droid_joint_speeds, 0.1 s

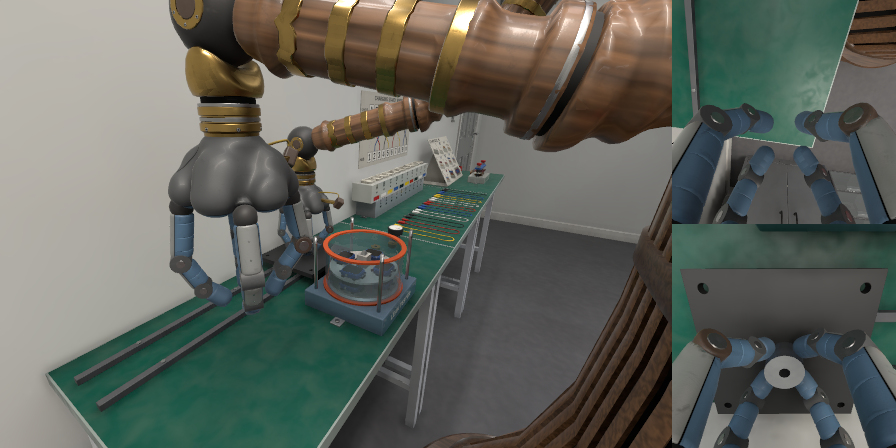R joints -22 23 10 52 -4 -74 -31, 654 -66 852, 0 0 -100, 70 71 0, 34, tips 0 -26 178, 27 0 178, 0 27 178, -26 0 178. L joints -4 -14 15 116 4 -102 45, 421 333 1004, 0 0 -100, -57 -82 0, 39, tips 0 29 179, 29 0 179, 0 -29 179, -29 0 178. Torso joints 707. Camera 155 545 1205, 51 -79 -34, -84 -55 1

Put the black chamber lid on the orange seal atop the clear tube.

[-0.01, -0.05, 0.00, 0.19, 0.01, -0.13, 0.00, 0.90, 0.000, 0.000, 0.000, 0.000, 0.000, 0.000, 0.000, 0.000, 0.000, 0.000, 0.000, 0.000, 0.00, 0.00, 0.00, 0.00, 0.00, 0.00, 0.00, 0.80, 0.000, 0.000, 0.000, 0.000, 0.000, 0.000, 0.000, 0.000, 0.000, 0.000, 0.000, 0.000, 0.001]
